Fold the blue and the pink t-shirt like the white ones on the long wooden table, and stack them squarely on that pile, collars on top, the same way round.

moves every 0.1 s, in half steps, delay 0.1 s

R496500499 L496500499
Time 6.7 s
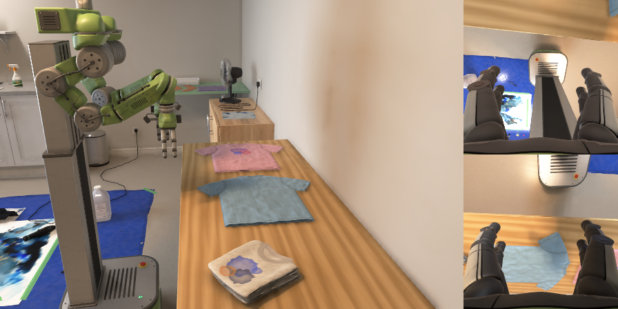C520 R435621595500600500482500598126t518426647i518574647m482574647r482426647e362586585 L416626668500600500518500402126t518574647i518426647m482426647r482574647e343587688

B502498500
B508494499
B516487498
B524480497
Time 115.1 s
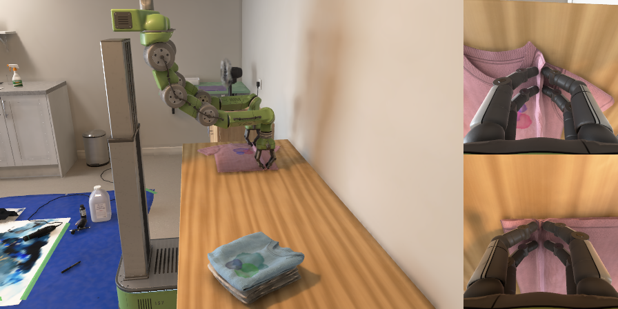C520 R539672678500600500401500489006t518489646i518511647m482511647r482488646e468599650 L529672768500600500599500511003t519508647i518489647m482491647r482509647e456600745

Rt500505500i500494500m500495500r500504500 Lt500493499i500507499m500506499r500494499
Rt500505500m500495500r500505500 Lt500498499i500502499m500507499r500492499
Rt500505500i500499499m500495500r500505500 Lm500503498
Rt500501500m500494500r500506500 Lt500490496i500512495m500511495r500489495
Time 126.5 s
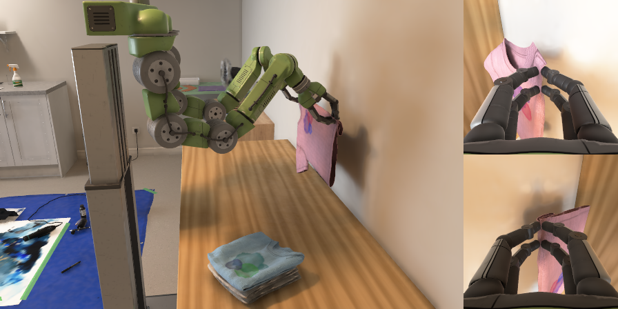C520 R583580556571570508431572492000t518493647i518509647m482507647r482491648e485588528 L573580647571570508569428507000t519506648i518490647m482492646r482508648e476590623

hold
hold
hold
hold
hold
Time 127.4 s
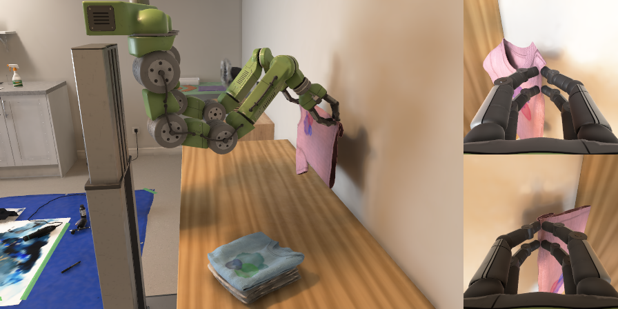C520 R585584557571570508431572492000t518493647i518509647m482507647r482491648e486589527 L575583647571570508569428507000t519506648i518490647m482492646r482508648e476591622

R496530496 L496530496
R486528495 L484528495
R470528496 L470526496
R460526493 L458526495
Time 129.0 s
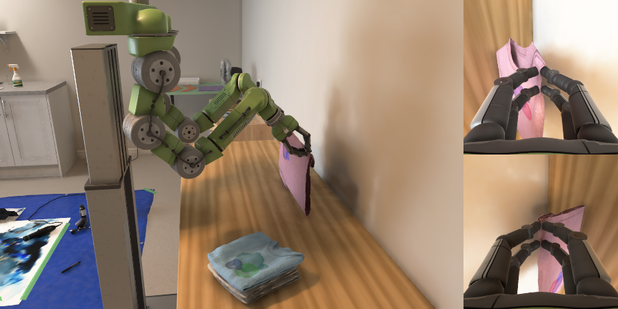C520 R559611553569572508428569492000t518493647i518509647m482507647r482491647e457606516 L549610644569572508572431508000t519506648i518490647m482492647r482508648e446608613

R460534493500500504500 L460532495500500502500
R460534493 L460534495500500504500
R460532495500500502500 L460532495
R460532495500500502500 L460532495500500504500
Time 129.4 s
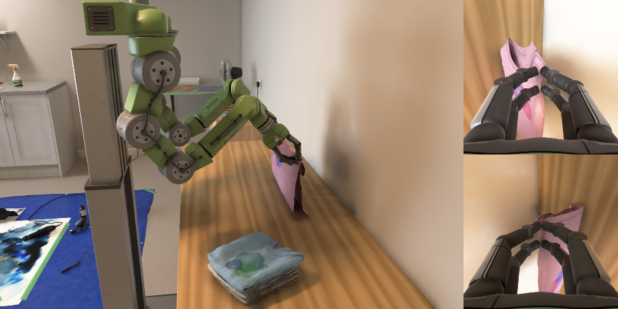C520 R550619552567574508426567492000t518493647i518509647m482507647r482491647e449608512 L540618643567574507574433508000t519506648i518490647m482492647r482508648e437610609

R462530495500500504500 L462530493
R464530496 L464528496500498502500
R466528494 L466528496500498502500
R468526494500500502500 L468526496500500502500
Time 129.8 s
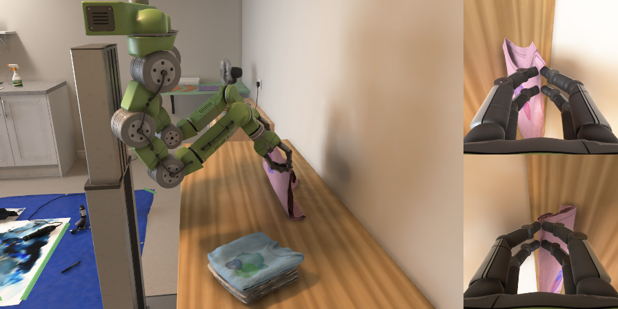C520 R543624552565575507425566492000t518493647i518509647m482507647r482491647e443609508 L533624642565575508575434508000t519506648i518490647m482492647r482508648e430611606

R468526496 L470526496
R472522498500500502500 L470524496500500502500
R474522496500500502500 L472520496
R476520496500500502500 L476518496500500502500
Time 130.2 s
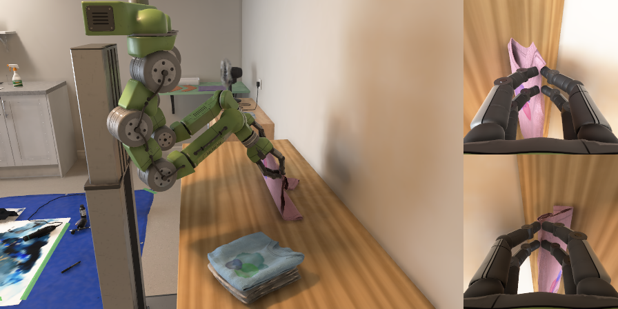C520 R538629551564576507424565492000t518493647i518509647m482507647r482491647e438610505 L527629641564576507576435508000t519506648i518490647m482492647r482508648e424611602

R484512497 L486510499
L494504500
hold
hold
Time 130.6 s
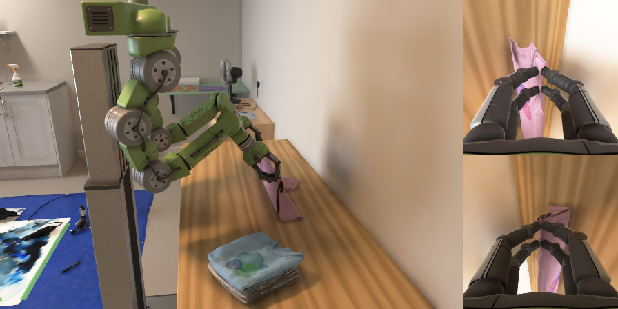C520 R535632551564577507424564492000t518493647i518509647m482507647r482491647e436610504 L525631641564577507576436508000t519506648i518490647m482492647r482508648e422612601

hold
hold
R498498500
hold
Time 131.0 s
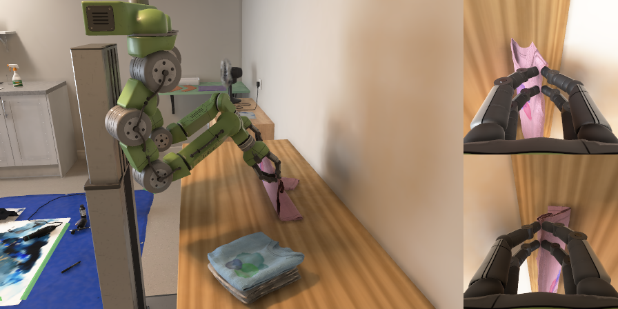C520 R535632551564577507424564492000t518493647i518509647m482507647r482491647e437610504 L525632641564577507576436508000t519506648i518490647m482492647r482508648e422612601

hold
R498500500
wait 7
R498498498 L498498498 B500501500
R498498494 L498498494 B500503500
R501498490 L501500490 B500505500
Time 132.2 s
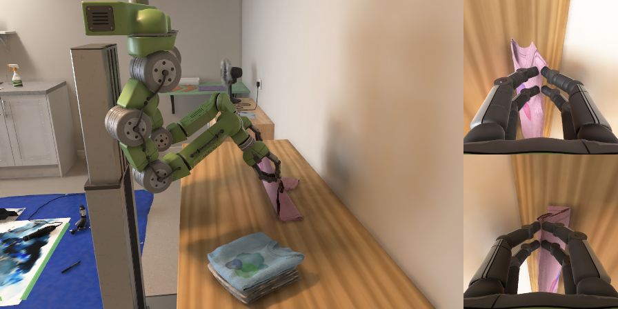C520 R535632551564577507424564492000t518493647i518509647m482507647r482491647e436610504 L525631641564577507576436508000t519506648i518490647m482492647r482508648e422612602

R501500486 L501500486 B500507500
R501500482 L501500482 B499509500
R502500478 L502498478 B499511500
R502498476 L502498476 B499513500
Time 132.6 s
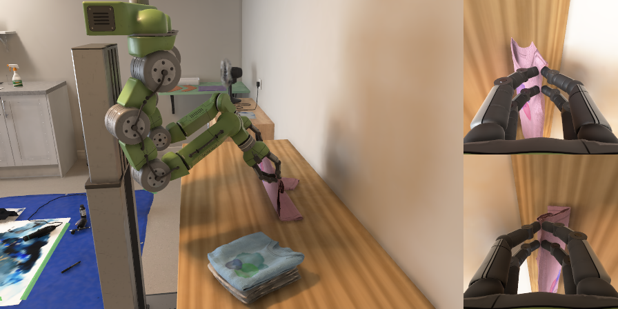C520 R535632551564577507424564492000t518493647i518509647m482507647r482491647e434610507 L525632640564577507576436508000t519506648i518490647m482492647r482508648e420612605

R502498472 L502498474 B500515500
R502498470 L504500470 B500516500
R504500468 L504500468 B500516500
R504500468 L504500468 B499516500
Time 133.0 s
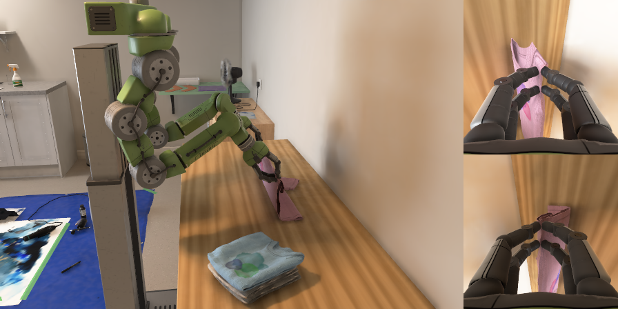C520 R535632551564577507424564492000t518493647i518509647m482507647r482491647e431610513 L525632641564577507576436508000t519506648i518490647m482492647r482508648e417611612

R504498468 L502498468 B499516500
R502498468 L502498468 B499516500
R502498470 L502498470 B500515500
R502500472 L504500472 B500514500
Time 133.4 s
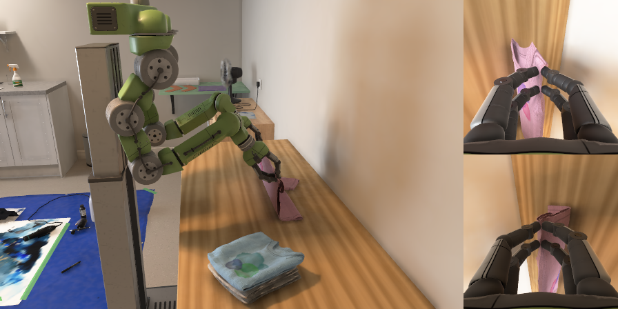C520 R535632551564577507424564492000t518493647i518509647m482507647r482491647e427609520 L525631641564577508576436508000t519506648i518490647m482492647r482508648e415611620

R504500474 L504500476 B499512500
R504500478 L504500478 B499511500
R501498480 L499498480 B500509500
R499498484 L499498484 B500507500
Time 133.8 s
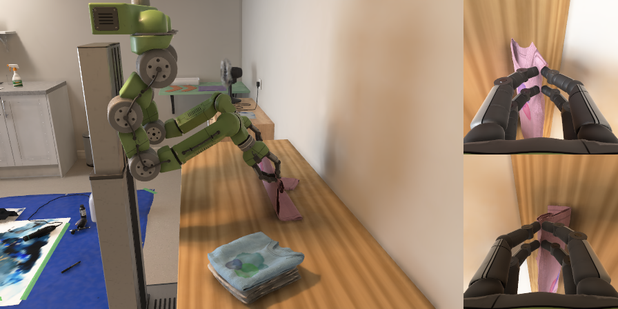C520 R535632551564577507424564492000t518493647i518509647m482507647r482491647e425609525 L525631641564577507576436508000t519506648i518490647m482492647r482508648e414611626

R501498490 L501500490 B500504500
hold
hold
hold
